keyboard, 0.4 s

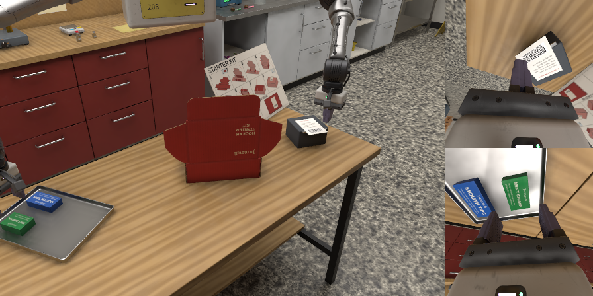R -582 646 756, 0 100 0, -35 0 -94, 69. L 371 601 1157, 0 100 0, -84 0 54, 0. Base. Camera 740, 0 53 85, 100 0 0

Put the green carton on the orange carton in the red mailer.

R> d9 f36 s4
